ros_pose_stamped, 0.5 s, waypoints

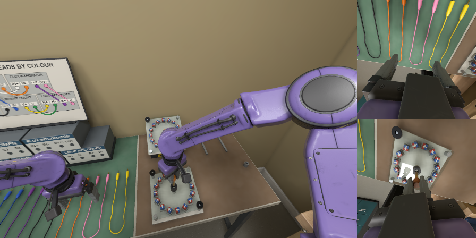R 425 -56 130, 1 0 -100, 49 -87 0, 18. L 410 280 122, 0 0 -100, 0 -100 0, 94. Base. Camera 135 -18 654, 77 -16 -62, -20 -98 0
right_pose: {position: {x: 0.4247, y: -0.0556, z: 0.1304}, orientation: {x: -0.967, y: -0.254, z: -0.003, w: 0.001}}
right_gripper: {position: 0.0185}
left_pose: {position: {x: 0.4097, y: 0.2800, z: 0.1223}, orientation: {x: -1.000, y: 0.000, z: -0.002, w: 0.001}}
left_gripper: {position: 0.0940}
base: {forward: 0.0000, left: 0.0000, turn_left: 0.000}

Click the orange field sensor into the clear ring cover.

right_pose: {position: {x: 0.4249, y: -0.0553, z: 0.1130}, orientation: {x: -0.967, y: -0.254, z: -0.004, w: 0.000}}
right_gripper: {position: 0.0000}
left_pose: {position: {x: 0.4096, y: 0.2804, z: 0.1221}, orientation: {x: -1.000, y: 0.000, z: -0.002, w: 0.001}}
base: {forward: -0.0001, left: 0.0000, turn_left: 0.000}
